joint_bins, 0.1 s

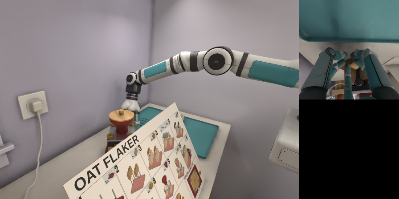R joints -13 74 41 25 74 -139, 726 256 820, -20 37 -90, -75 53 39, 30, tips 0 -21 145, 18 -6 144, 18 17 146, -17 16 146, -17 -6 144. Torso joints 661. Base. Camera 166 722 1259, 62 -70 -36, -73 -68 4

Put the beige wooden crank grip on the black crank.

127 126 131 128 126 128 24 128 128 128 128 128 128 128 128 128 128 128 128 128 128 128 128 128 128 128
